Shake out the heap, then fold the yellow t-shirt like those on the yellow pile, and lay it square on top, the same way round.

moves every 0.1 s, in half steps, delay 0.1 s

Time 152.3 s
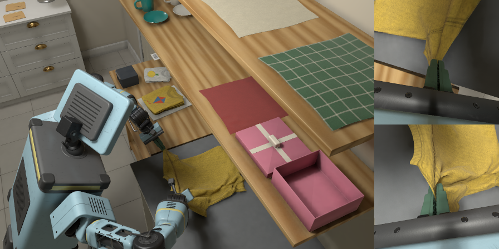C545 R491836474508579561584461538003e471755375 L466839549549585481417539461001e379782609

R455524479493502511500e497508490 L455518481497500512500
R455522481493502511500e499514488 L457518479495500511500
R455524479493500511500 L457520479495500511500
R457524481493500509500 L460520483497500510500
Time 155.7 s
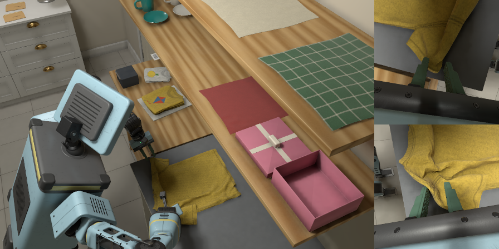C545 R478850464500584555588474540030e470760370 L450850545537590477412526460030e374785610

R520466483497500508503 L501468526497478510500
R527466487495500509500 L508472529497474512500
R527466487495500509503 L510472529499474512505
R527466487495500509500 L507472527499474512500
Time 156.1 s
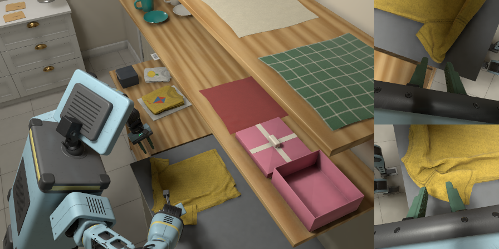C545 R482841459496585553589479540036e465759363 L449841551534592481417520448033e372781611

R527466487497500510503 L508472529497472512503
R527466487497500510500 L508472529497472512500e506478497
R527466487495500509503 L508472529500474514503
R527466487495500509500 L507470527500474514500
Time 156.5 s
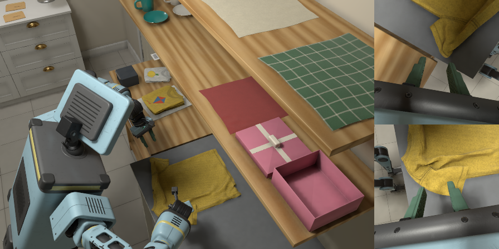C545 R487834456491586551590486541042e464760362 L451835556530594485427513433041e373778611

R527464489497500508503 L507470527497472512503
R527466487497500508500 L507472527497472512500
R527466487495498509500 L508472529499474512503
R527466487495500509500 L508472529499474512500
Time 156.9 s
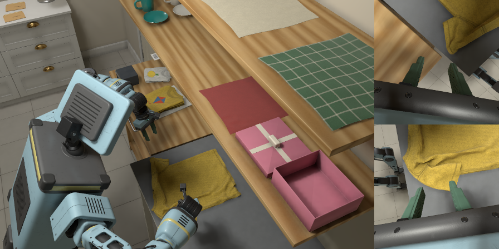C545 R493826453484586548591494541048e464758362 L452828563522597490443504418047e374774610

R523470487497500508500 L507474525499476512500
R515480492 L504484516499484508500
R506494497498500502503
hold
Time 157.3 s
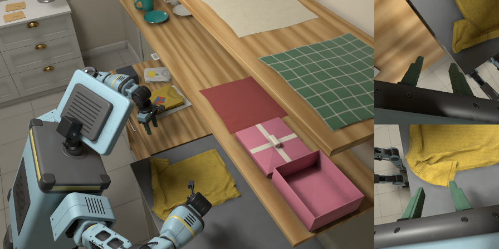C545 R498819451479586546591499542048e464756364 L454823568516598492457500410050e377772609

hold
hold
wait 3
R500500500502500500500
R500498500504504501500
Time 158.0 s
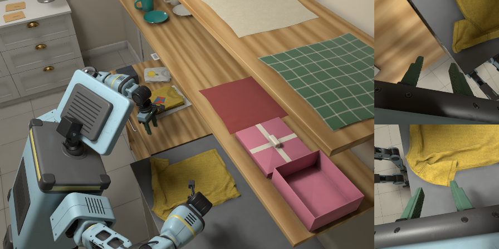C545 R498820451479587545591500542051e465756365 L454823568516598492457500410050e376772609

R502496500506506503500
R504494500508510503500
R504492500513514504500e488504483
R504488500517516506500e483504480
